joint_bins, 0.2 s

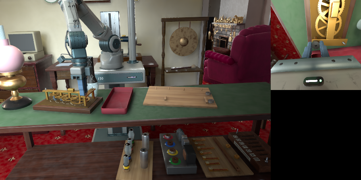R joints 43 42 45 102 -37 53 -60, 564 -95 96, -1 0 -100, -98 19 1, 23. Torso joints 496. Base. Camera 1424 98 398, -94 4 -33, 5 100 -3

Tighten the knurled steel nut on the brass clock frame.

118 122 112 128 142 122 196 0 128 128 128 128
